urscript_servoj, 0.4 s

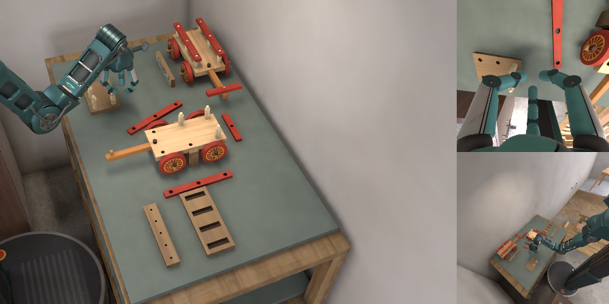R joints -22 17 107 29 -94 140, 447 207 941, 1 -1 -100, -31 -95 0, 26, tips 0 -21 153, 18 11 152, -18 10 153. Torso joints 737. Base. Camera 235 -985 2040, 29 58 -76, 92 -37 7
servoj([-0.3917, 0.2978, 1.8648, 0.5008, -1.6479, 2.4465])
rq_move(211)
set_thumb([0.000, -0.021, 0.153])
set_index([0.018, 0.011, 0.152])
set_middle([-0.018, 0.010, 0.153])
set_torso([0.737])
set_base([0.000, 0.000, 0.0000])

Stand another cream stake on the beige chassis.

servoj([-0.6550, 0.2348, 1.8976, 0.3675, -1.5268, 2.6386])
rq_move(212)
set_thumb([0.000, -0.021, 0.152])
set_index([0.018, 0.010, 0.152])
set_middle([-0.018, 0.011, 0.153])
set_base([0.000, 0.000, 0.0003])
